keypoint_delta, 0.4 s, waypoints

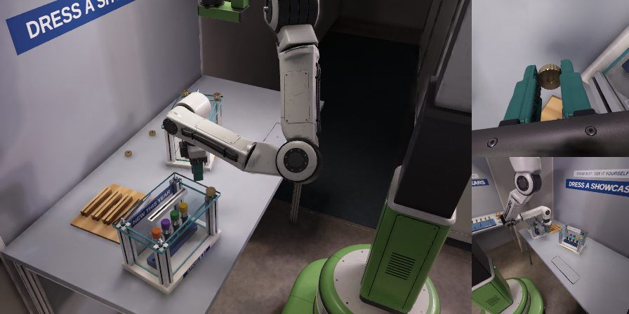R -107 793 945, 0 100 0, 24 0 -97, 25. Base. Camera 906, 1 61 79, 100 -1 0

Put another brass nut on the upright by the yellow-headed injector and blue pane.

R484448473496500470503500529 B500500500
